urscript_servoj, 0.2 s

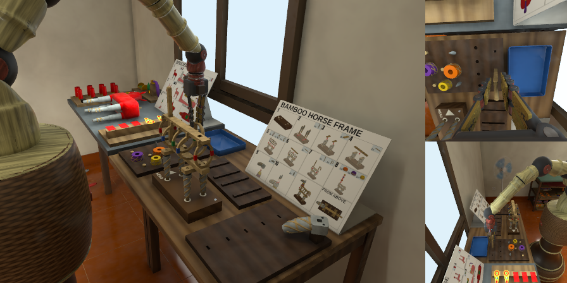R joints -21 41 28 65 0 46 108, 686 252 853, -1 0 -100, 100 4 -1, 24. Torso joints 251. Base. Camera 109 -818 1320, 48 77 -42, 86 -52 2
servoj([-0.3649, 0.7170, 0.4882, 1.1318, 0.0026, 0.8050, 1.8909])
rq_move(208)
set_torso([0.251])
set_base([0.000, 0.000, 0.0000])

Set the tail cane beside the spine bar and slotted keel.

rq_move(255)
set_base([0.000, 0.000, 0.0001])
